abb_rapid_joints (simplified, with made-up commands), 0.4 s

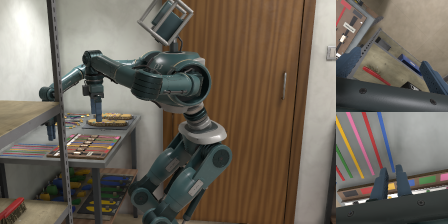R joints 93 30 -112 71 -80 71 -115, 562 -207 41, 0 0 -100, -45 -89 0, 15. L joints 101 44 -84 113 -77 100 -110, 401 162 231, 0 0 -100, 0 100 0, 110. Torso joints 265. Base. Camera 582 1465 582, -33 -91 -26, -94 34 0
T_ROB_R: MoveAbsJ [93.0,30.3,-112.5,70.9,-80.0,71.1,-115.0], v10, fine, tool0;
T_ROB_R: g_MoveTo 15.5;
T_ROB_L: MoveAbsJ [100.9,44.4,-83.6,112.6,-77.3,99.8,-110.2], v10, fine, tool0;
T_ROB_L: g_MoveTo 110.0;
Set_torso [265.4];
Set_base [0.0,0.0,0.0];

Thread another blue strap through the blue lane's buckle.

T_ROB_R: MoveAbsJ [91.7,30.1,-112.8,70.5,-80.8,69.8,-115.0], v30, fine, tool0;
Set_base [0.1,0.1,0.0];
